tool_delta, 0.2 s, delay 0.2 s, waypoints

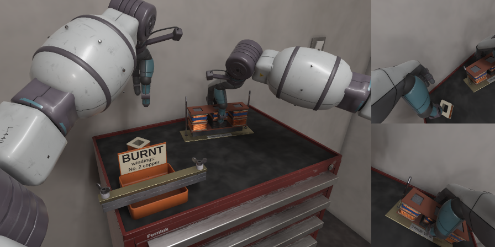R 110 379 822, -1 100 3, -24 -3 97, 51, tips 22 26 153, 30 96 155, 6 97 154. L -123 263 715, -1 100 3, 25 3 -97, 68, tips 21 -14 153, 30 -102 155, 6 -102 155. Camera 455, 0 45 89, 100 0 0

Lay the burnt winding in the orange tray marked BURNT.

R490500430500500500485t501518497i500489499m500494499 L502500500500500500501t500500500i500500500m500500500
